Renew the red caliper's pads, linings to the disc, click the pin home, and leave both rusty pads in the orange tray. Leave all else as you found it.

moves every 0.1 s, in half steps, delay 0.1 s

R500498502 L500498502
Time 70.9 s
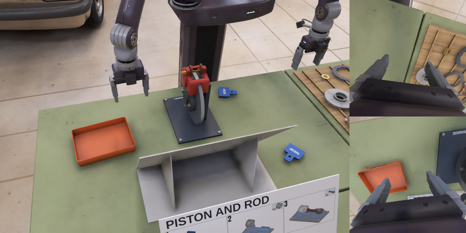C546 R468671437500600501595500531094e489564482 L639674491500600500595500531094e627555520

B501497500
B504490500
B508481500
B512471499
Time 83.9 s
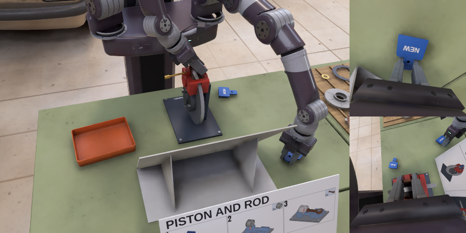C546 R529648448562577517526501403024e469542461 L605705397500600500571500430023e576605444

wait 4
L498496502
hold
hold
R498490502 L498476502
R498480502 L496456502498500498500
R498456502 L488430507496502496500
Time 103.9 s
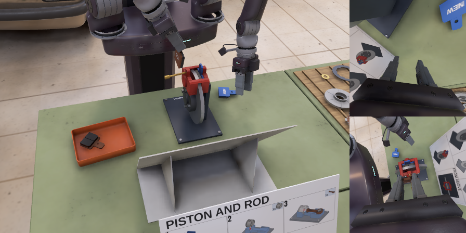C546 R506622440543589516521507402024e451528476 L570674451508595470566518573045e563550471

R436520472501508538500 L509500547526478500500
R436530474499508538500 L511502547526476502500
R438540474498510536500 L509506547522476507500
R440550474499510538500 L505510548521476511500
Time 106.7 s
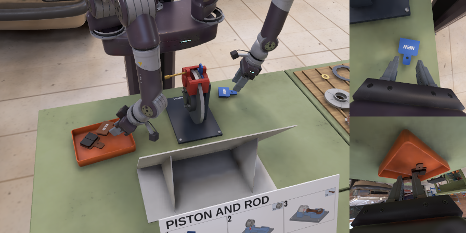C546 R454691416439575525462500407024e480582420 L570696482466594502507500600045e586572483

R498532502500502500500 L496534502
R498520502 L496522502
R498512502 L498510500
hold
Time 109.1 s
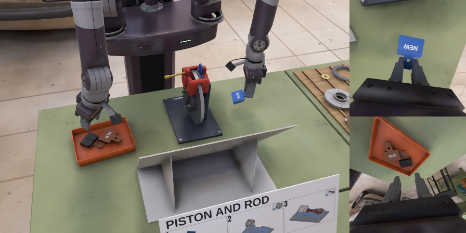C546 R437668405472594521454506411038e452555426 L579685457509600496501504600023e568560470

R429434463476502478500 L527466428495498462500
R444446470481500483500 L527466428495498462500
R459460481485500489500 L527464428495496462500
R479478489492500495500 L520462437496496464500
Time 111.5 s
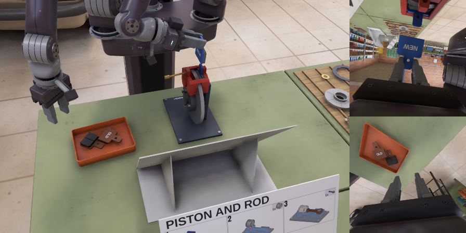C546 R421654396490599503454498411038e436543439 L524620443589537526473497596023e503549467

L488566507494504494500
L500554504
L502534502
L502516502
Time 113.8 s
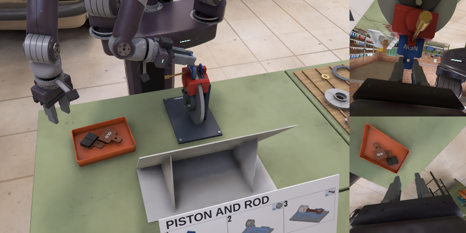C546 R422654397490599503454498411038e437543439 L519635444590535525473500596023e494561462

L500510504
L500510504
L502508502
L502508502
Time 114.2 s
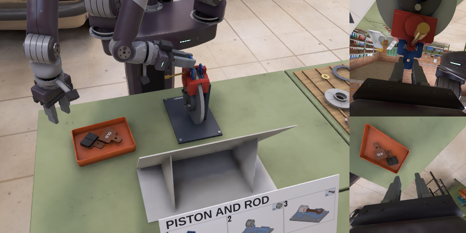C546 R422654397490599503454498411038e437543439 L519638444590535525473500596023e493563461

L502510504
L502510504
L502508502
L500508502
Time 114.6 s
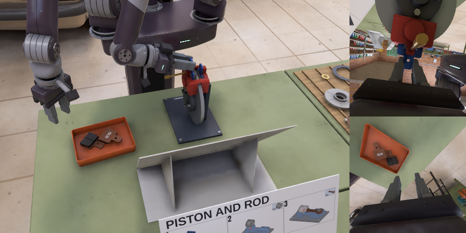C546 R422654397490599503454498411038e437543439 L520640444590535525473500596023e492564460

L500510504
L500510504
L502508502
L502508502
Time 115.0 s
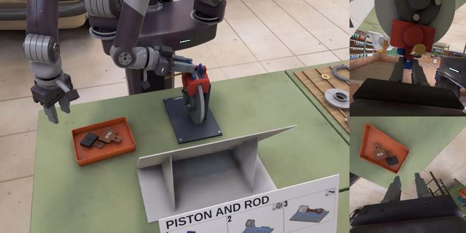C546 R422654397490599503454498411038e437543439 L519643444590535525473500596023e492567459

L502510502
L500510504
L500508504
L502508502
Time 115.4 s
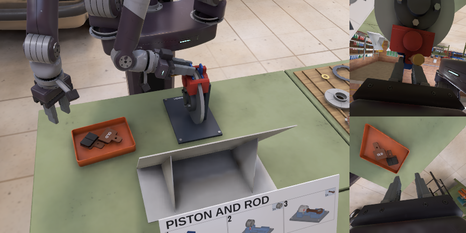C546 R422654397490599503454498411038e437543439 L519646444590535525473500596023e491568459

L502508502
hold
hold
L502504502
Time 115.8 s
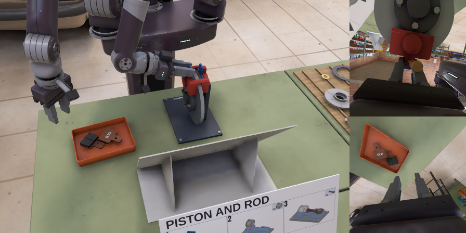C546 R422654397490599503454498411038e437543439 L519647444590534525473500596023e491569458

hold
hold
L502498502500500500500
hold
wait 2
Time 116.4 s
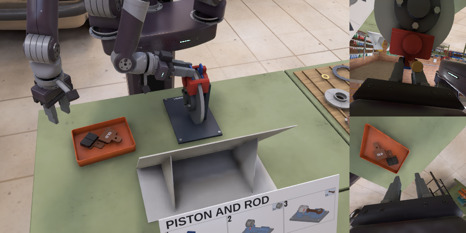C546 R422654397490599503454498411038e437543439 L519647444590534526473500596023e491570458

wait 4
L500498504500500500514
hold
hold
L502500502
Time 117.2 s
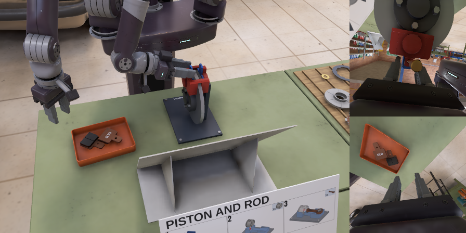C546 R422654397490599503454498411038e437543439 L519647444590534526473500596037e491569458

L502498502
L496488500498500502500
L486476499
L470464494498500504500
L453458489497500510496
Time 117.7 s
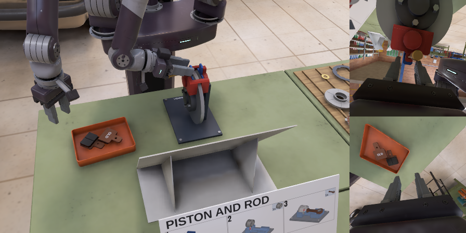C546 R422654397490599503454498411038e437543439 L516642443590537525473501596037e491567460

L439468484497500516500
L427482481495502520500
L418496479494502524500
L422508479492500527500
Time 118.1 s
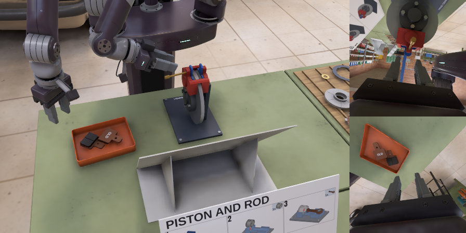C546 R422654397490599503454498411038e437543439 L502637439585548523474500597037e489564463

L447528487492500525500
L474544498495502520500
L496546504497502512500
L509538507497500508500
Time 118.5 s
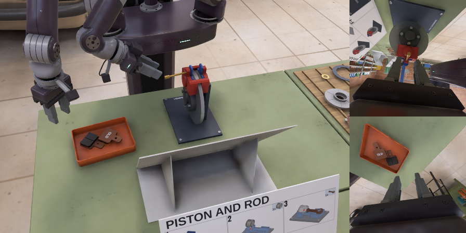C546 R422654397490599503454498411038e437543439 L491644436576562520475500597033e486566463

L507518508
L502504506
L500500502500500500500
L502498502
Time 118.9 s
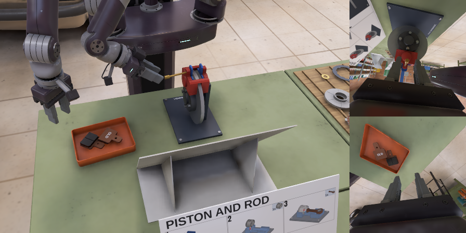C546 R422654397490599503454498411038e437543439 L492648437574564519474501597033e486567463

hold
L506504504
L512508505
L520514507
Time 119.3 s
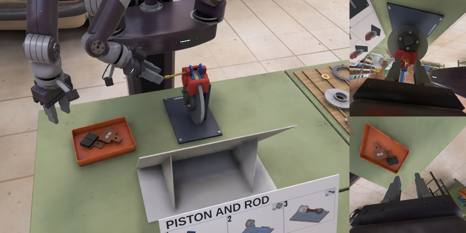C546 R422654397490599503454498411038e437543439 L494649437575564519474501597033e487567463

L523516509
L518514507
L514510505
L510504505
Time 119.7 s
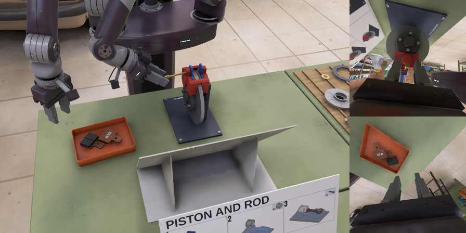C546 R422654397490599503454498411038e437543439 L497652438575564519474500597033e487567462

L506502504
hold
hold
L500498502500500500466
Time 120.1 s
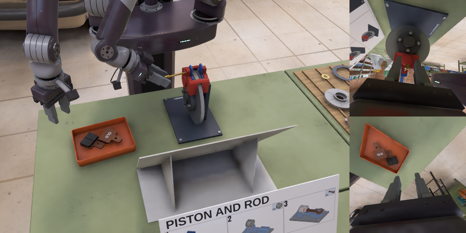C546 R422654397490599503454498411038e437543439 L498653438575564519474501597033e488567462

hold
hold
hold
L502498502500500502500
L502496502498500504500
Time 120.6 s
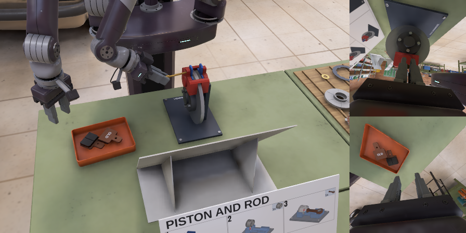C546 R422654397490599503454498411038e437543439 L498653438575564520474500597010e488567462

L502494504499500508500
L502492504497498512500
L504490504497498514500
L512492505
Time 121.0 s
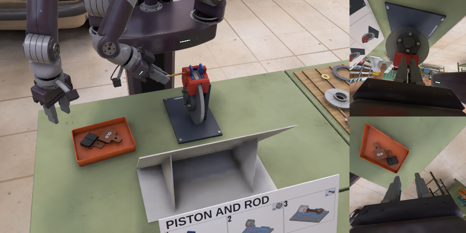C546 R422654397490599503454499411038e437543439 L498652438570569519474500596010e491562463

L521496509498500502500
L527498508
L529498510500500500500
L533498512
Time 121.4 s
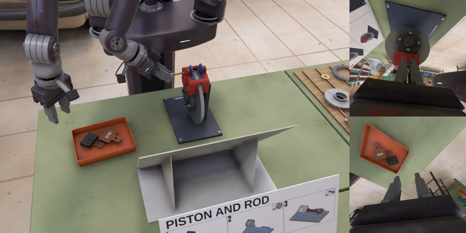C546 R422654397490599503454499411038e437543439 L502651439568571518474501596010e494559464

L535498512
L541498513
L541498513
L535500514
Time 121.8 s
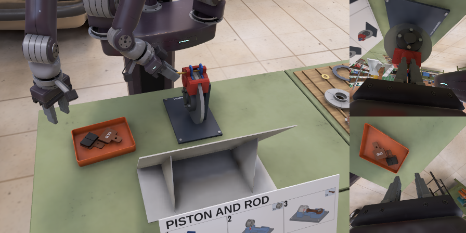C546 R421654397490599503454499411038e437543439 L508651441567572518474500596010e497556464

L529500510
L523500509
L516500507
L515500507
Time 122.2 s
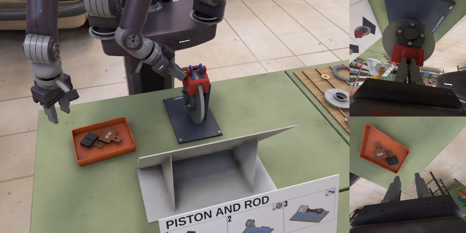C546 R421654397490599503454499411038e437543439 L512651442567572518474500597010e499555464

hold
hold
L508500505
L504500504502500498524
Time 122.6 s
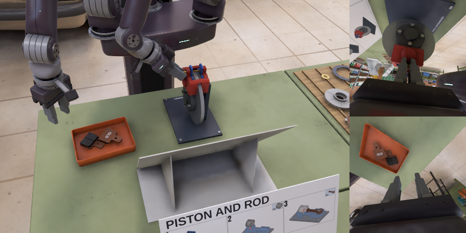C546 R421654397490599503454499411038e437543439 L512651442567572518474500597010e499555465

hold
R500498502
L498498502
L496496500
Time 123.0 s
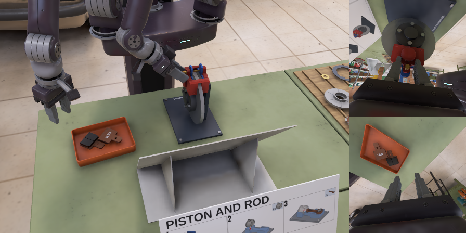C546 R422654397490599503454498411038e437543439 L512651442568571519474500596034e498555464

L488492499
L478486497
L463474492
L449460487
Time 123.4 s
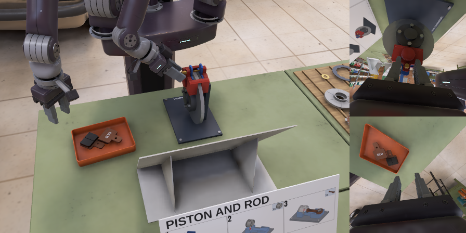C546 R422654397490599503454498411038e437543439 L508649441568571519474500597034e497556465

L439446486
L437438486
L449446487
L465462492
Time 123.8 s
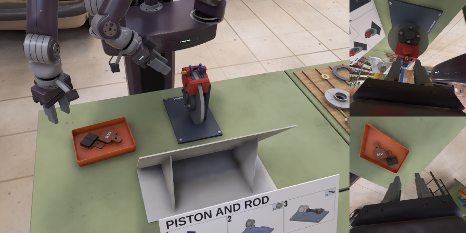C546 R422654397490599503454498411038e437543439 L495637437568571518474500597034e493555467

L484480497
L496492500
hold
hold
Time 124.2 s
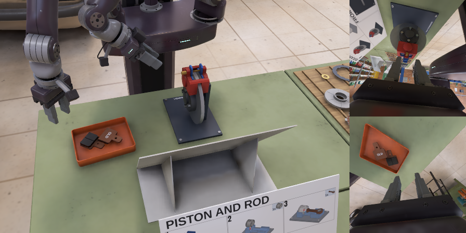C546 R422654397490599503454498411038e437543439 L491633436568571519474500597034e492556467

hold
hold
hold
hold
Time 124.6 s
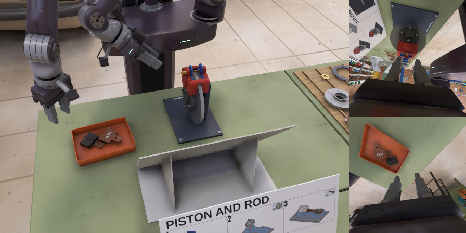C546 R422654397490599503454498411038e437543439 L491633436568571519474500597034e492556467

hold
hold
hold
hold
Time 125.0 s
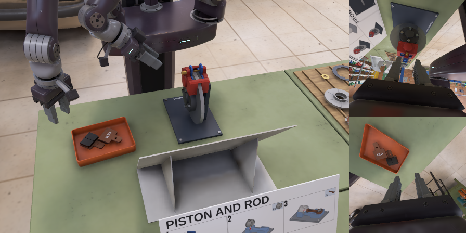C546 R422654397490599503454498411038e437543439 L491633436568571519474500597034e492556467

done
